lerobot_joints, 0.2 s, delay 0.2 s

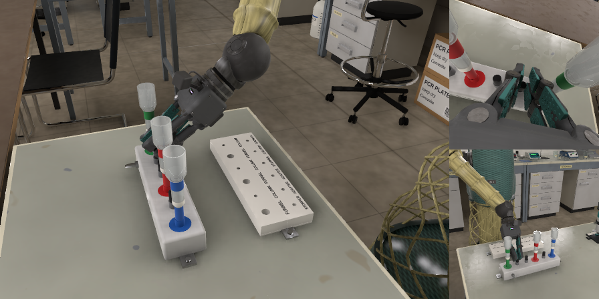R joints 115 9 43 97 45 40 108, 902 87 89, 74 17 -65, 23 -97 1, 12. Torso joints 545. Camera 843 707 497, -9 -82 -57, -99 11 1
{"j1.pos": 115.4, "j2.pos": 9.2, "j3.pos": 43.3, "j4.pos": 96.5, "j5.pos": 45.0, "j6.pos": 39.7, "j7.pos": 108.1, "grip.pos": 11, "t1.pos": 545.1}

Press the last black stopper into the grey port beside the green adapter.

{"j1.pos": 116.0, "j2.pos": 9.6, "j3.pos": 43.5, "j4.pos": 97.8, "j5.pos": 44.9, "j6.pos": 40.2, "j7.pos": 108.4, "grip.pos": 24, "t1.pos": 545.3}
